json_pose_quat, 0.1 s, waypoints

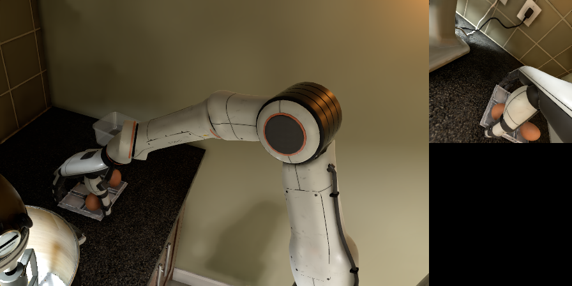R 662 -190 932, 2 0 -100, 100 -5 2, 120, tips 21 -5 177, 34 135 178, 9 136 178, -14 59 85, -31 57 77. Camera 282 359 1651, 8 -81 -59, -96 -23 17
{"arm": {"position": [0.662, -0.190, 0.932], "rotation": [0.008, 0.723, 0.691, 0.007], "gripper": 0.120, "thumb": [0.021, -0.005, 0.177], "index": [0.034, 0.135, 0.178], "middle": [0.009, 0.136, 0.178], "ring": [-0.014, 0.059, 0.085], "little": [-0.031, 0.057, 0.077]}}

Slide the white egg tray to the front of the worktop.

{"arm": {"position": [0.620, -0.177, 0.932], "rotation": [0.007, 0.723, 0.691, 0.006], "gripper": 0.103, "thumb": [0.022, 0.007, 0.179], "index": [0.034, 0.128, 0.179], "middle": [0.009, 0.130, 0.178], "ring": [-0.015, 0.060, 0.081], "little": [-0.031, 0.059, 0.074]}}
